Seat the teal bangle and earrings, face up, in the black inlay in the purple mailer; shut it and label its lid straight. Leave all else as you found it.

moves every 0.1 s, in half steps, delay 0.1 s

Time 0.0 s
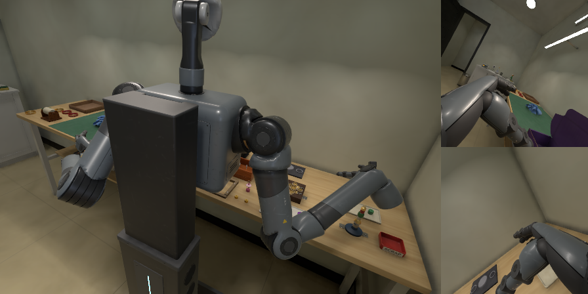C527 R640610440465536586593500538096t517487622i529606624m506607625r482607621e552621363 L359620494504526596594532487096t517513622i529394623m506393625r482393621e417593370

hold
R500506500 L500506500
R500520500e500518500 L500520500e500518500
R500536500e500536500 L500536500e500536500
R500544500e500544500 L500544500e500544500
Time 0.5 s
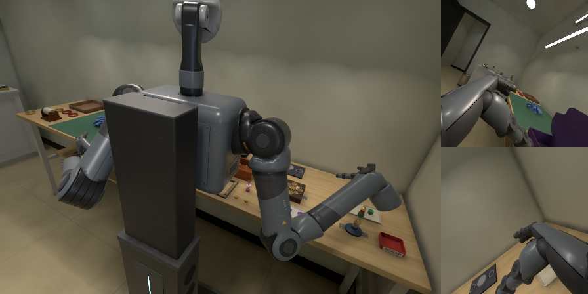C527 R640615440465536586593500538096t517487622i529606624m506607625r482607621e552625363 L359625494504526596594532487096t517513622i529394623m506393625r482393621e417597371

R500542500e500542500 L500542500e500542500
R500532500e502540499 L500534500e501538497
R500518500e502524499 L500518500e501524497
hold
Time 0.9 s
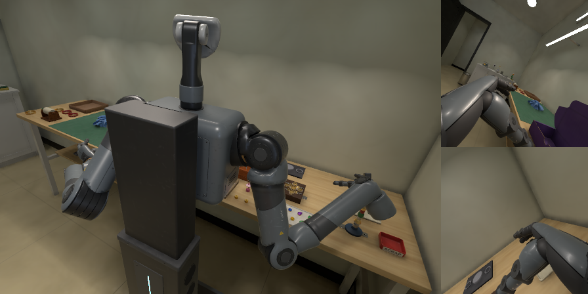C527 R640622440465536586593500538096t517487622i529606624m506607625r482607621e552633362 L359632495504526596594532487096t517513622i529394623m506393625r482393621e417605370

hold
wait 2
R500500500
L501498502502500499500
L503490505507502496500
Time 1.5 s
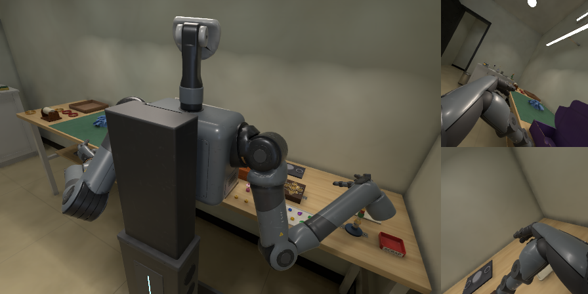C527 R640622440465536586593500538096t517487622i529606624m506607625r482607621e552632362 L359632495504526597594532487096t517513622i529394623m506393625r482393621e417605370

L505478513513504490500
L510466522521504484500
L516450528528506477500
L519436533536510470500
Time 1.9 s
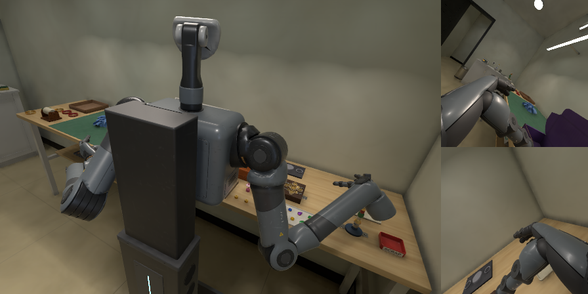C527 R640622440465536586593500538096t517487622i529606624m506607625r482607621e552632362 L362622500511507599597520488096t517513622i529394623m506393625r482393621e415606372

L520424535542514462500
L520412535548516456500e462502518
L519404533553518448500e459502521
L520398530558522441500e459504526
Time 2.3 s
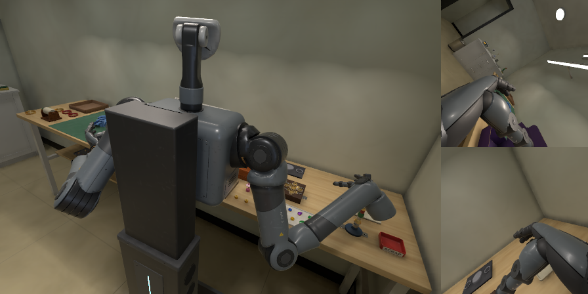C527 R640622440465536586593500538096t517487622i529606624m506607625r482607621e552633362 L366603506518470594598495479096t517513622i529394623m506393625r482393621e407606376

L517394525563526433500e458504531
L509396520565530428500e456504535
L503398517565534421500e453502539
L496408514566538414500e452502541
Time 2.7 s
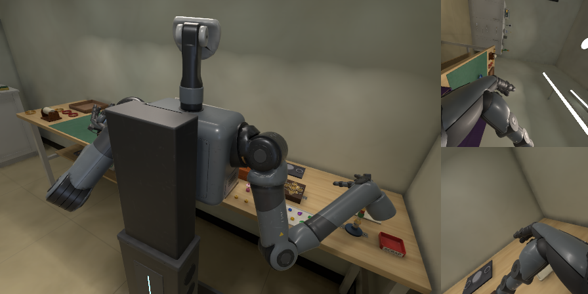C527 R640622440465536586593500538096t517487622i529606624m506607625r482607621e552632362 L368579510506423563577463448096t517513622i529394623m506393625r482393621e397606383

L493420516567540408500e451500547
L488434519565542405500e451498551
L484452525562544399500e453494555
L481472534559546394500e452490558
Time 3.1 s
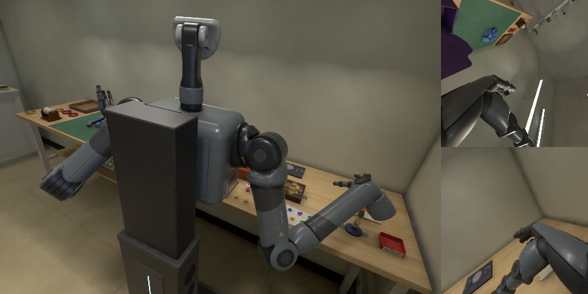C527 R640622440465536586593500538096t517487622i529606624m506607625r482607621e552632362 L364563513458413526523462410096t517513622i529394623m506393625r482393621e386606394

L478490545554546393500e456486560
L476506555547542394500e459482556
L480512562545540393500e459476556
L492516567542538393500e463472556
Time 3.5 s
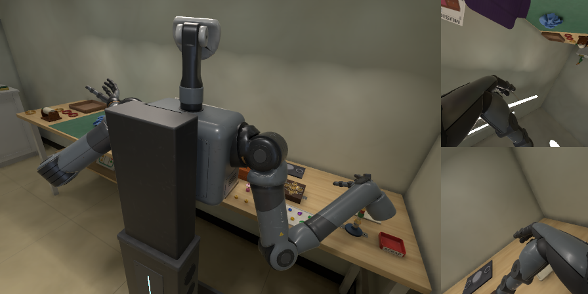C527 R640622440465536586593500538096t517487622i529606624m506607625r482607621e552632362 L358565524411461523474503403096t517513622i529394623m506393625r482393621e377602407

L505518569540534394500e466470557
L519518570537528393500e469468557
L533518569534524395500e472466555
L545516566529522395500e475464553
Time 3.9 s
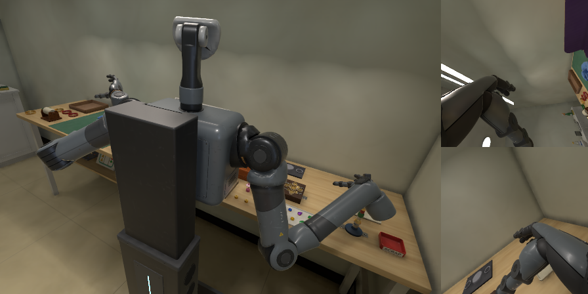C527 R640622440465536586593500538096t517487622i529606624m506607625r482607621e552632362 L362571540413526541477552418096t517513622i529394623m506393625r482393621e370595419

L554512561524516398500e479464551
L562506555519512401500e483464551
L565504548515506406500e486462547
L567504540511502411500e490462547
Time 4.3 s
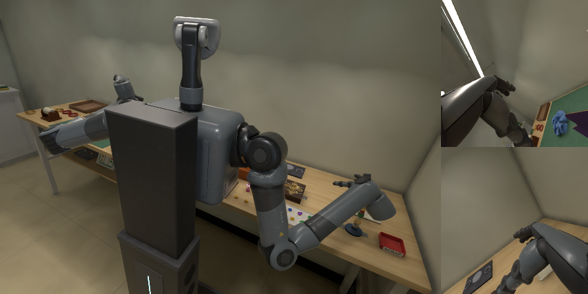C527 R640622440465536586593500538096t517487622i529606624m506607625r482607621e552632362 L378575555462573556523567429096t517513622i529394623m506393625r482393621e366587431

L568500534508500417500e493462543
L567498528504496424500e494466538
L564498523500494428500e498468536
L561498518495492436500e498466533
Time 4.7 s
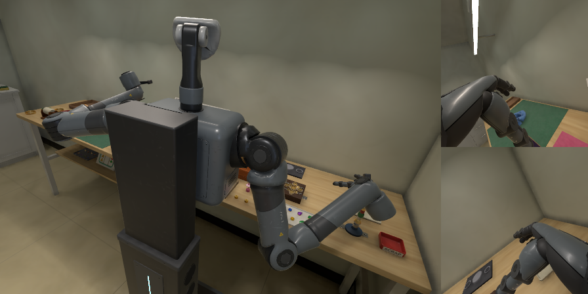C527 R640622440465536586593500538096t517487622i529606624m506607625r482607621e552632362 L392575560501582558555548432096t517513622i529394623m506393625r482393621e365579440

L555498512495490443500e500466532
L551496508494490450500e500474523
L545496506493490456500e501476522
L537498504491490464500e501478518
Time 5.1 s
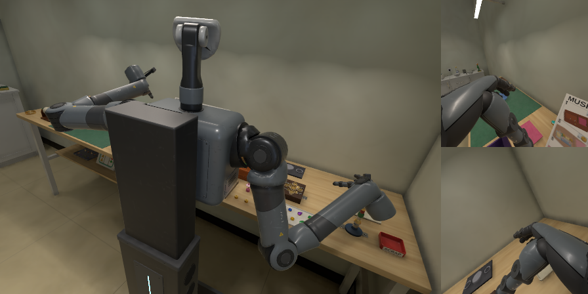C527 R640622440465536586593500538096t517487622i529606624m506607625r482607621e552632362 L405574562528578555573520435096t517513622i529394623m506393625r482393621e365573446

L532498503492492470500e502482515
L526498501494494478500e502486511
L519500501495494484500e502486511
L512500500497496490500e500494504
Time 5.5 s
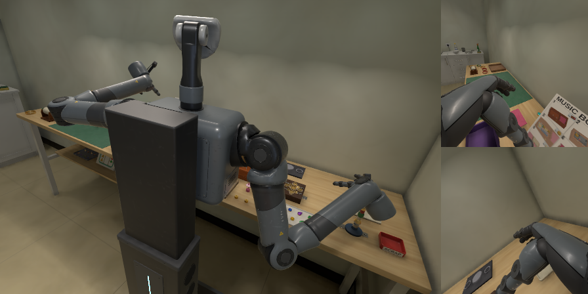C527 R640622440465536586593500538096t517487622i529606624m506607625r482607621e552632363 L411574563539575553579502438096t517513622i529394623m506393625r482393621e365569449

L506500499497498495500e500496504
L502498499
hold
hold
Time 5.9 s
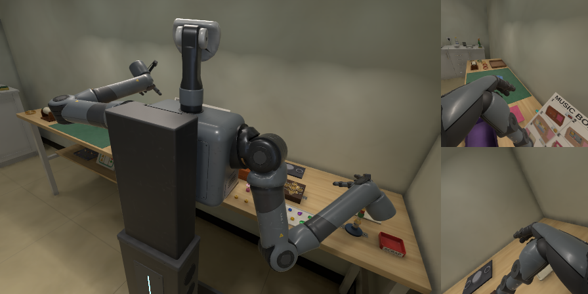C527 R640622440465536586593500538096t517487622i529606624m506607625r482607621e552633362 L412574563541575553579500439096t517513622i529394623m506393625r482393621e365569449

hold
R500462500
R500430500
R498446501
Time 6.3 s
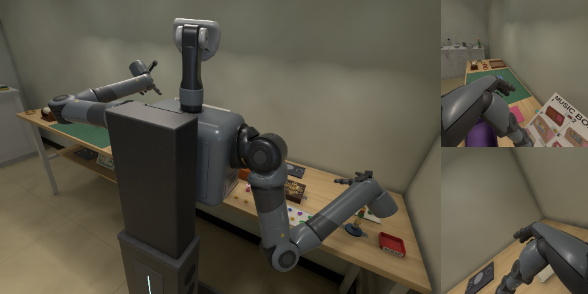C527 R640613440465537586593500537096t517487622i529606623m506607625r482607621e555632362 L412574563541575553579500439096t517513622i529394623m506393625r482393621e365569449

R498482501
R500496500
hold
hold
Rm500493500r500499500
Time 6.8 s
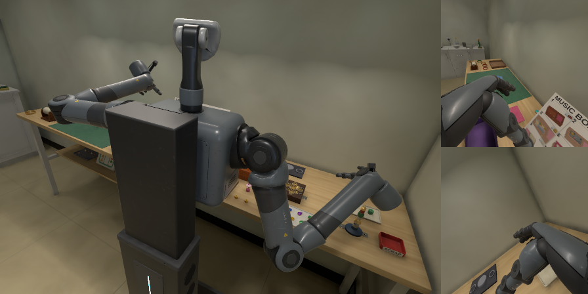C527 R640612440465536586593500538096t517487622i529606623m506607625r482607621e556632361 L412574563541575553579500439096t517513622i529394623m506393625r482393621e365569449

Rm500467495r502480501
Rm500445474r504448488
Ri500499500m500449458r505438458
Rm500471461r503458448
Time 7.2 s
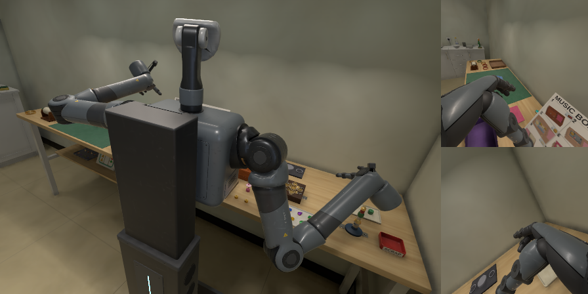C527 R640612440465536586593500538076t517487622i529606624m506553601r486555608e556632361 L412574563541575553579500439096t517513622i529394623m506393625r482393621e365569449

Rr501485460
Rm500497492
Rm500499494r500500494
R496502505499498498500t500503501i499492502r500500498
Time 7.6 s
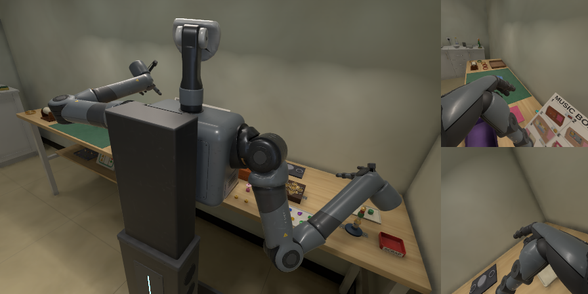C527 R640612440465536586593500538071t517487622i529605624m506543578r487540568e556632361 L412574563541575553579500439096t517513622i529394623m506393625r482393621e365569449

R478510529492490491500t500508502i499487502
R457518557487482482500t500511501i499485498
R446522570485480478500t500511501i499489495
R443522572484478477500t500510497i499490489e498498513
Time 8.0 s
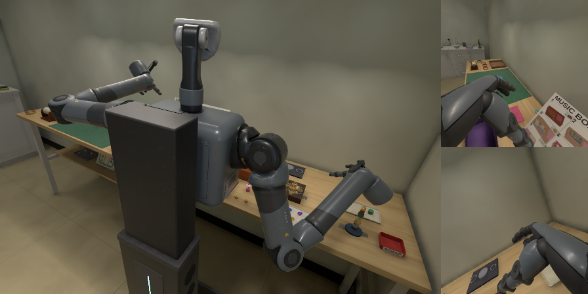C527 R630617452460549577586492550049t517499624i527587621m506543575r487540567e556632362 L412574563541575553579500439096t517513622i529394623m506393625r482393621e366569449

R443522570484478477500t500511491i499488486
R444522571484478477500t500513486i499490490
R444524571483478478500t500512487i500497495
R443524570484478479500t500507496i500500499
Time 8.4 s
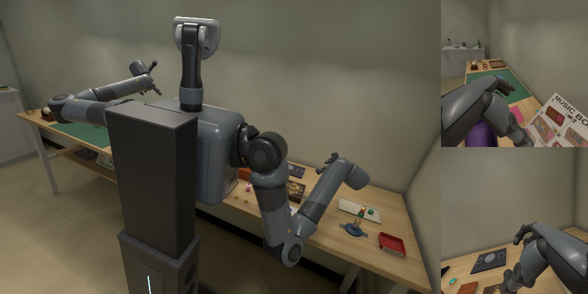C527 R619622465458563565576486563030t517514611i527576610m506543575r487540567e558632366 L412574562541575553579500439096t517513622i529394623m506393625r482393621e365568449

R443522570485478478500t500509499i499490496m500500498r500500498
R443522570484478477500t500501498i500499500m500501500r500499500
R443522570484478477500t500502498i499496499m500500499r500500499
R443524570485480478500t501508496i500493498m500500497r500500498
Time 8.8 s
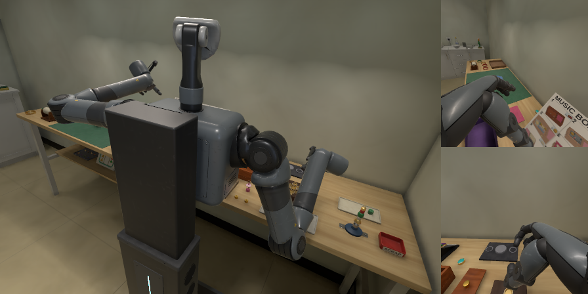C527 R607627480461577549561482577023t517519609i526572608m506544574r487540566e562631371 L412574563541575553579500439096t517513622i529394623m506393625r482393621e365568449

R443524572485480478500t500499499i500503501m500500501r500500501
R443522572483478478500
R442522571483478478500i501507502r500500502e520494555
R442524571485478478500t500497500
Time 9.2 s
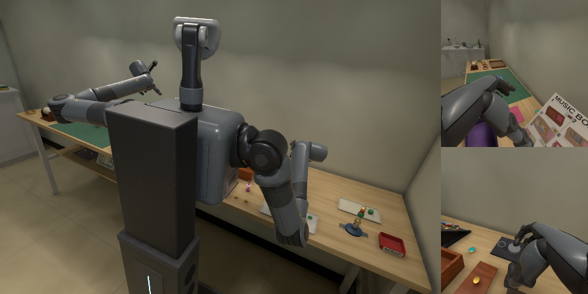C527 R594633495468589533545484588024t517519608i526575609m506544575r487540567e568630382 L412574563541575553579500439096t517513622i529394623m506393625r482393621e365568449

R440524572485478478500
R440524572485478478500
R440524572485478478500
R440524572484478477500
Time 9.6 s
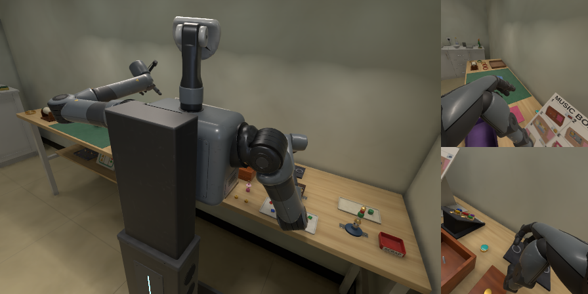C527 R582639510479596517527489596026t517518608i527575609m506544575r487540567e571627396 L412574563541575553579500439096t517513622i529394623m506393625r482393621e365568449

R441524569485478478500
R442526568485480478500
R453534555489484481500
R465544539493488488500
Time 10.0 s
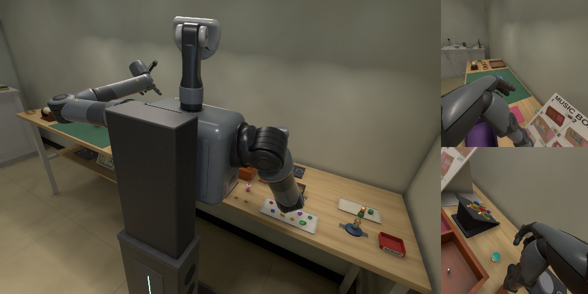C527 R569646525495600503510497599026t517518608i527575609m506544575r487540567e571622412 L412574563541575553579500439096t517513622i529394623m506393625r482393621e365568449

R481556520497494495500
R492558507499498498500
R500538500
hold
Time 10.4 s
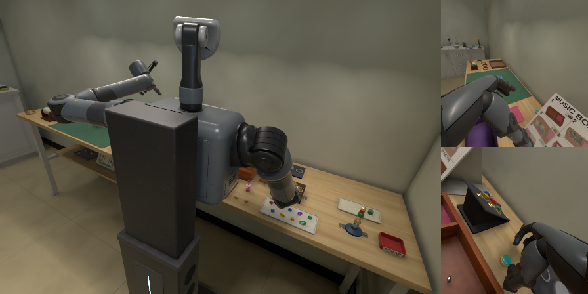C527 R568656527496600502508499600026t517517608i527575609m506544575r487540567e569623414 L412574563541575553579500439096t517513622i529394623m506393625r482393621e365568449

hold
hold
R499502498
R501508497
R500510500
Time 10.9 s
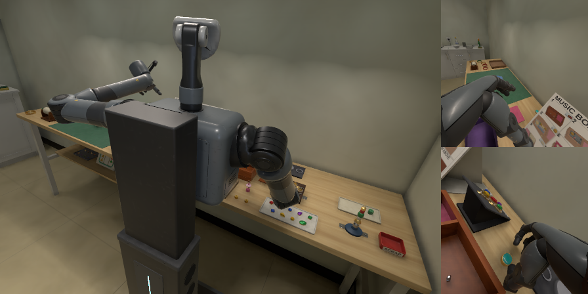C527 R568656527496600502508498600026t517517608i527575609m506544575r487540567e569623413 L412574563541575553579500439096t517513622i529394623m506393625r482393621e365568449

R500512500
R499512498
R501512497
R500510500
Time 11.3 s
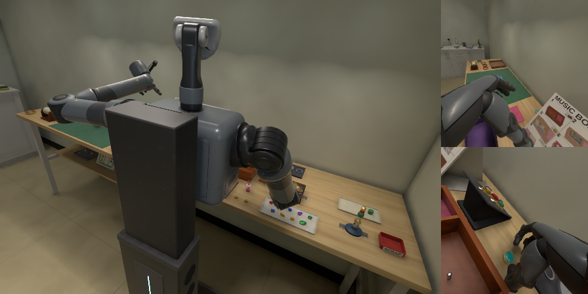C527 R568659527496600502508498600026t517517608i527575609m506544575r487540567e568624413 L412574563541575553579500439096t517513622i529394623m506393625r482393621e365568449

R500510500
R500512500503500501500
R499512498
R499510498500500500500
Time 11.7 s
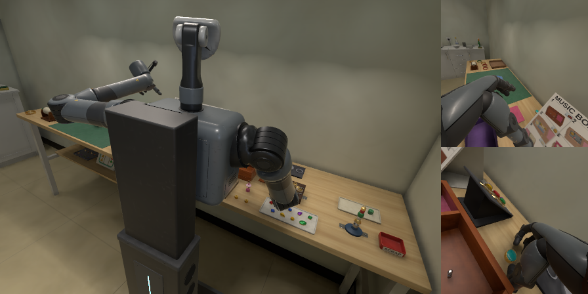C527 R568662527496600503508497600026t517517608i527575609m506544575r487540567e568624412 L412574563541575553579500439096t517513622i529394623m506393625r482393621e365568449

R500510500
R501510502
R500510500
R500512500
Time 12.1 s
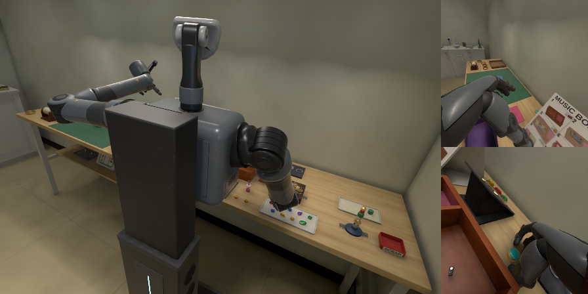C527 R568664527496600503508498600026t517517608i527575609m506544575r487540567e567624412 L412574563541575553579500439096t517513622i529394623m506393625r482393621e365568449

R502512499
R500500500
R500498500
hold
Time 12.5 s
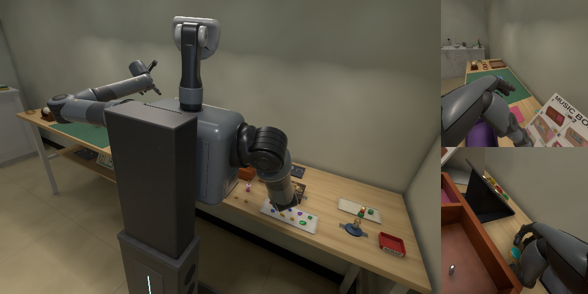C527 R568664527496600503508498600026t517518607i527575609m506544575r487540567e567624412 L412574563541575553579500439096t517513622i529394623m506393625r482393621e365568449

R502500499
hold
hold
R502496499t500503500i500497500
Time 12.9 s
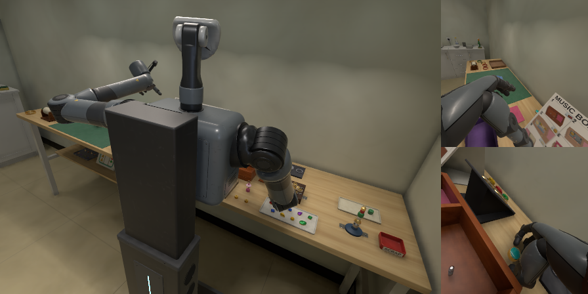C527 R568664527496600503508498600026t517517607i527575609m506544575r487540567e567624412 L412574562541575553579500439096t517513622i529394623m506393625r482393621e365568449

R502494499t500505500i500495500
R500496500i500495500
Rt500503500i500495500
Rt500502500i500495500
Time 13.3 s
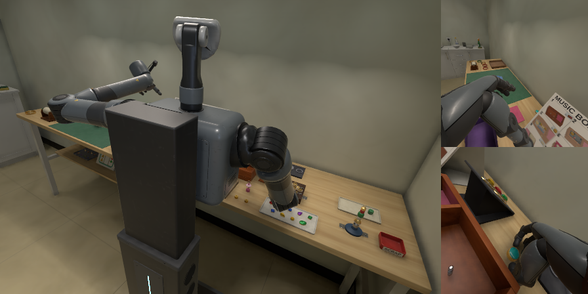C527 R568663527496600503508498600019t517522607i526570609m506544575r487540567e567624412 L412574563541575553579500439096t517513622i529394623m506393625r482393621e365568449

R500500500499498498500t500502500i500495500
Rt500502500i500495500
R500498500500500500500t500503500i500495500
Rt500500499i500499499
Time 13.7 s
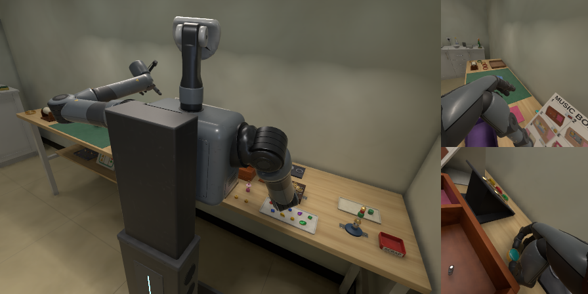C527 R568663527497600502507498600014t518524608i526565609m506544575r487540567e568624412 L412574563541575553579500439096t517513622i529394623m506393625r482393621e365568449

R500500500t500502499i500497498m500500498r500500498
Rt501505498i500495497m500500497r500500497
Rr500500497
R500496500t501506499i500493498m500500497r500500497
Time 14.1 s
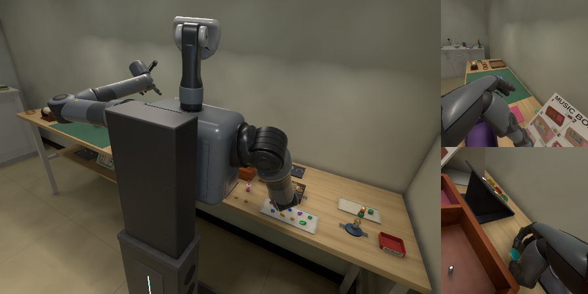C527 R568663527496600502507498600012t517525607i526564609m506544573r487540565e568624412 L412574563541575553579500439096t517513622i529394623m506393625r482393621e365568449

R499476498m500500497r500500497
R501452497m500500497r500500497
R509428488t501506498m500500497r500500497
R518412476
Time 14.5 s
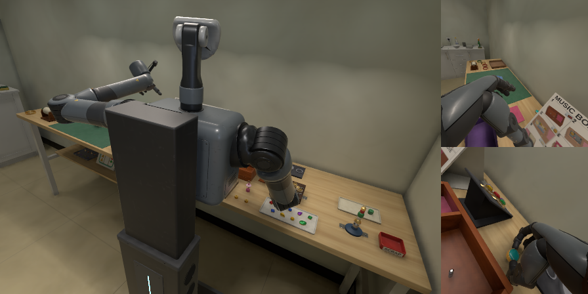C527 R568656526496600503508498600012t517526608i525564609m506544569r487540561e569623412 L412574563541575553579500439096t517513622i529394623m506393625r482393621e365568449

R528408465m500500497r500501497
R527410459
R515420450m500500497r500501498
R496440445
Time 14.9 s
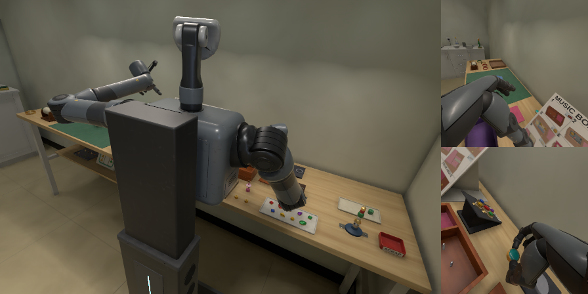C527 R573635517497600503508497600012t517526608i525564609m506544566r487541558e575622408 L412574563541575553579500439096t517513622i529394623m506393625r482393621e365568449

R469460439
R448476433m500501498r500501499
R430490427
R428498431
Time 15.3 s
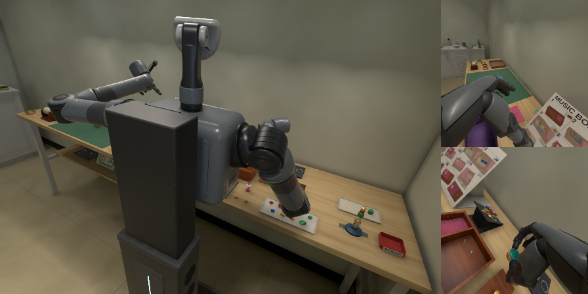C527 R566629504497600503508497600012t517526608i525564609m506545564r487542557e573625399 L412574563541575553579500439096t517513622i529394623m506393625r482393621e365568449

R452502456
R482502485
hold
hold
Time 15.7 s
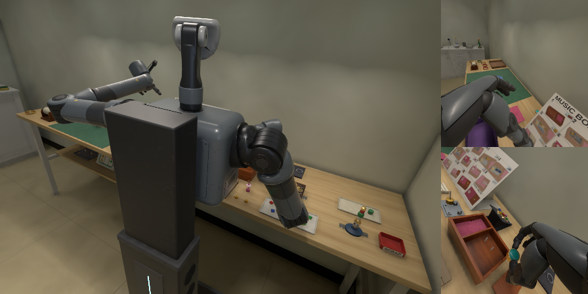C527 R557628497497600503508497600012t517526608i525564609m506545563r486542557e571627395 L412574562541575553579500439096t517513622i529394623m506393625r482393621e365568449

hold
hold
B500500498
B499500492
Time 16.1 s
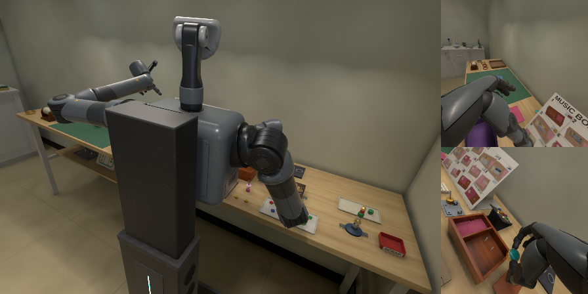C527 R557629497496600502508498600012t517526608i525564609m506545563r486542557e571627395 L412574562541575553579500439096t517513622i529394623m506393625r482393621e365568449

B499500482
B498500472
R503500498 L504498500 B497500464
B497500457
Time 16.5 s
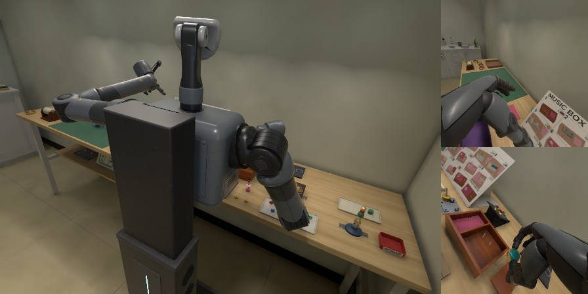C527 R563629491496600503513498599012t517526608i525564609m506545563r486542557e571627388 L422574566544575550575500434096t517513622i529394623m506393625r482393621e370568457

R501500497500502500500 B496500449
L503500501 B495500442
B495500436
B495500431
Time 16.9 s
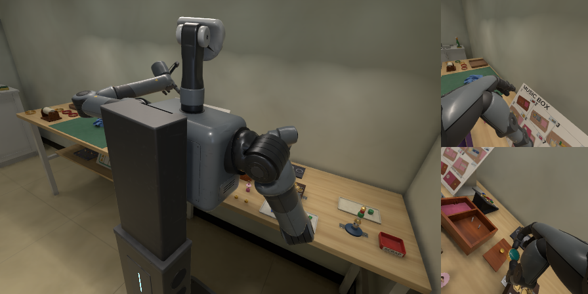C527 R579629472497600503533498595012t517526608i525564609m506545563r486542557e568627370 L455574572553575541562500421096t517513622i529394623m506393625r482393621e382568473

R502500499 B495500427
L502500499 B494500422
B494501420
B493501418
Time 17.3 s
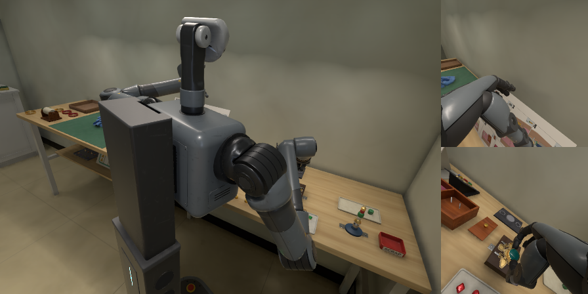C527 R593629449498600504550498586012t517526608i525564609m506545563r486542557e560627348 L490574571559575530545500411096t517513622i529394623m506393625r482393621e402568491

B493501417
R501500497 B494501419
B494501419
B494501422
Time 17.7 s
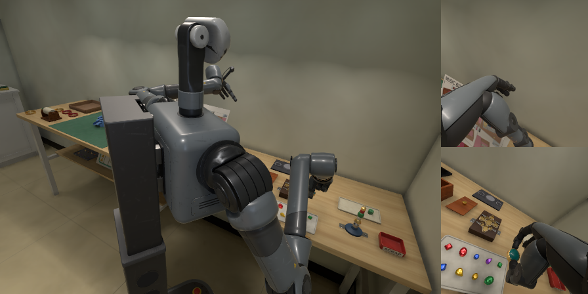C527 R602629416499600504570498571012t517526608i525564609m506545563r486542557e545627327 L533574560565575514522500402096t517513622i529394623m506393625r482393621e427568504

B494501426
R498498501 B495501432
B495501436
L498500501 B496501443
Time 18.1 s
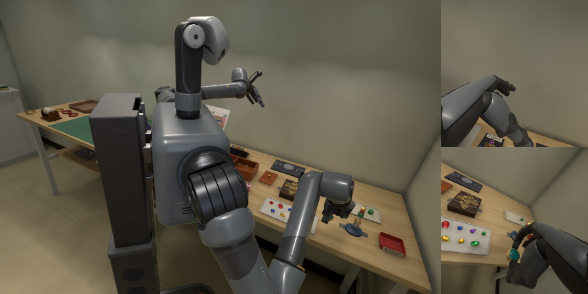C527 R603629383500600504585498552012t517526608i525564609m506545563r486542557e529627312 L571574539567575498497500400096t517513622i529394623m506393625r482393621e451568511

B496500449
L498500501 B497500457
B497500465
B498500473
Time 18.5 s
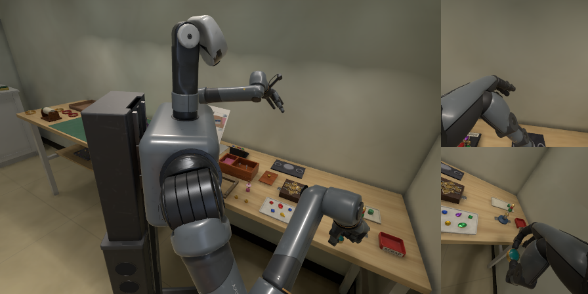C527 R600629366500600504591498541012t517526608i525564609m506545563r486542557e517627305 L588574526566575490485500401096t517513622i529394623m506393625r482393621e467568512

R499500503 L498500504 B499500482
R500500504 L498500504 B500500491
hold
hold
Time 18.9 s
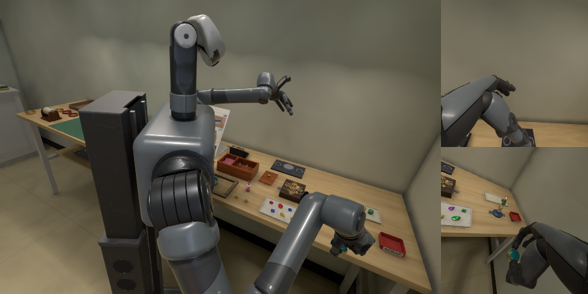C527 R599629361500600504593498536012t517526608i525564609m506545563r486542557e514627304 L593574520565575487480500402096t517513622i529394623m506393625r482393621e471568512

hold
hold
hold
hold
hold
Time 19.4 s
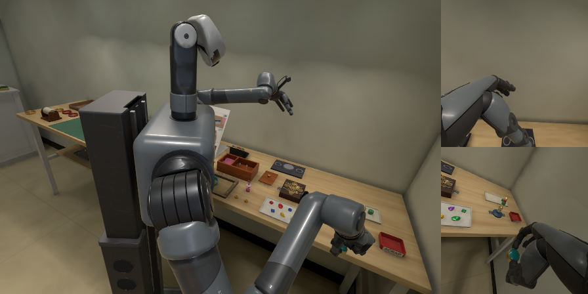C527 R599629361500600504593498537012t517526608i525564609m506545563r486542557e514627304 L593574520565575487480500402096t517513622i529394623m506393625r482393621e471568512

Lm500508500r500502501
Lm500530495r502525501
Li500501500m500553475r505554485
Lm500552455r505559459
Lm500531457r502539447
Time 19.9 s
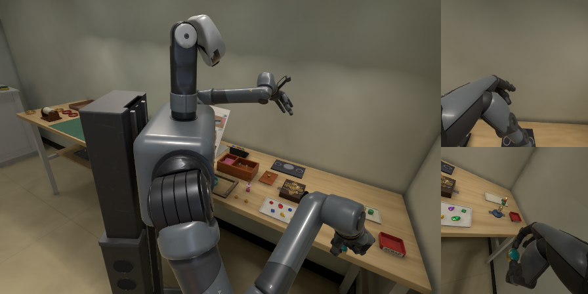C527 R599629361500600504593498537012t517526608i525564609m506545563r486542557e514627304 L593574520565575487480500402075t517513622i529395624m506446601r486446606e471568512

Lm500510475
hold
Lm500500498r500500495
Lm500500499
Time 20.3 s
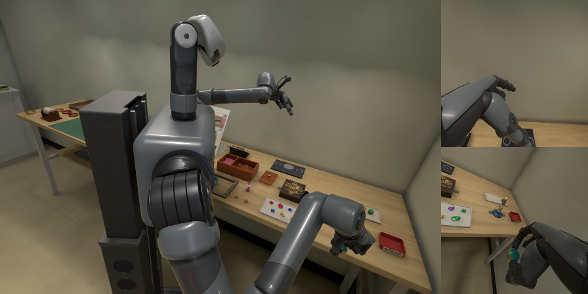C527 R599629361500600504593498537012t517526608i525564609m506545563r486542557e514627304 L593574520565575487480500402071t517513622i529395624m506456576r487460568e471568512

Le509524499
Le515548498
L500498500e523556496
Le527556494
